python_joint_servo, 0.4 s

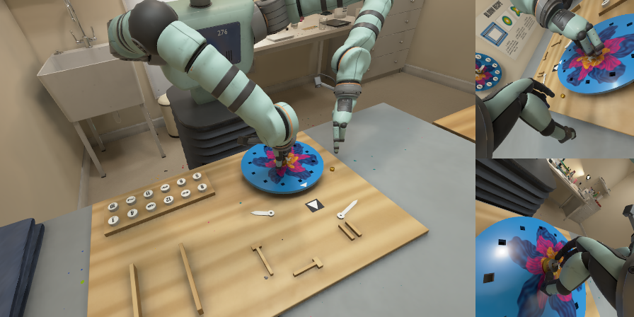R joints 118 19 -130 73 -13 61 48, 463 41 39, 1 1 -100, -69 72 0, 16, tips 14 19 91, 14 60 91, 6 36 62. L joints 102 77 -110 120 69 -31 51, 491 191 68, 0 0 -100, -77 64 0, 48, tips 13 2 103, 12 -80 105, 5 -37 62. Torso joints 200. Base. Camera 915 -239 480, -74 25 -62, 40 91 -10
right.servo_j([2.052, 0.334, -2.270, 1.266, -0.229, 1.070, 0.840])
right.gripper.move(0.016)
right.move_thumb(0.014, 0.019, 0.091)
right.move_index(0.014, 0.060, 0.091)
right.move_middle(0.006, 0.036, 0.062)
left.servo_j([1.779, 1.344, -1.918, 2.092, 1.200, -0.539, 0.896])
left.gripper.move(0.048)
left.move_thumb(0.013, 0.002, 0.103)
left.move_index(0.012, -0.080, 0.105)
left.move_middle(0.005, -0.037, 0.062)
torso.move(0.200)
base.move(0.000, 0.000, 0.000)

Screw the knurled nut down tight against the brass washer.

right.servo_j([1.981, 0.209, -2.192, 1.000, -0.622, 1.547, 0.449])
right.gripper.move(0.017)
right.move_middle(0.006, 0.036, 0.061)
left.servo_j([1.784, 1.345, -1.918, 2.096, 1.202, -0.542, 0.898])
left.move_thumb(0.013, 0.002, 0.104)
left.move_index(0.013, -0.080, 0.105)
left.move_middle(0.005, -0.036, 0.062)
